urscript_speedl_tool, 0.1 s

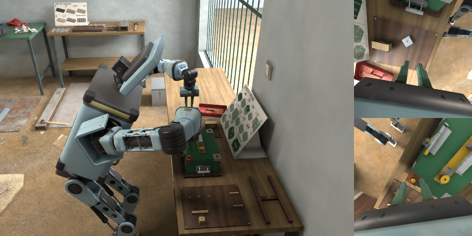R 60 936 1219, -1 100 0, 64 1 77, 32. L 74 916 1635, 1 100 0, -100 1 -8, 22. Base. Camera 1089, 0 52 85, 100 0 0

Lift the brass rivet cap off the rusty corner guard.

speedl(in_tool([-0.006, -0.004, 0.003, 0.00, 0.00, 0.00]), a=5) # right
rq_move(180) # right
speedl(in_tool([0.000, 0.000, 0.000, 0.00, 0.00, 0.00]), a=5) # left
rq_move(203) # left
set_base([0.000, 0.000, 0.00])
